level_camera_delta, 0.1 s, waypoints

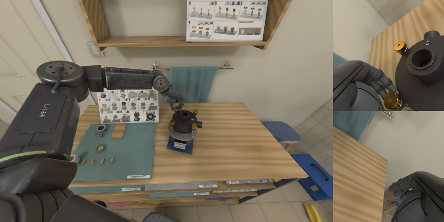R 478 233 146, 0 100 0, 31 0 95, 81, tips 13 -10 103, 18 89 104, 3 90 105, -11 90 102, -24 88 86. L 52 393 459, -3 100 0, -91 -3 -41, 23, tips 12 -22 104, 21 -57 105, 4 -57 105, -8 -36 47, -18 -35 43. Base. Head 18 42. Camera 616, 0 67 74, 100 0 0

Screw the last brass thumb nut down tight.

R501500500500500500500 L502498499501414497499t500500500i499502500m500500500r500500500l501501501 B500500501 E499501
